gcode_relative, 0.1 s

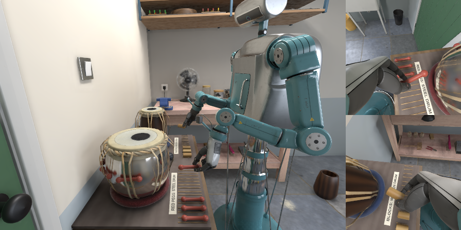R 389 -213 147, 62 40 -68, -20 -75 -63, 9, tips 16 31 124, 15 66 125, 6 44 63. L 372 276 152, 57 -38 -73, 16 -82 55, 1, tips 15 -36 125, 16 -59 126, 6 -45 63. Base. Camera 449 854 526, 1 -96 -27, -100 -1 -3

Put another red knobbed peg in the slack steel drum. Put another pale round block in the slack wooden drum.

T1 G91 G1 X4.6 Y-4.2 Z5.6 A3.3 B-1.4 C-1.9 S0.0
T2 G91 G1 X2.4 Y0.9 Z7.1 A-3.6 B-1.3 C1.7 S0.0
T2 M100 (thumb) 0.1 -0.8 -1.0
T2 M100 (index) 0.0 1.1 -0.4
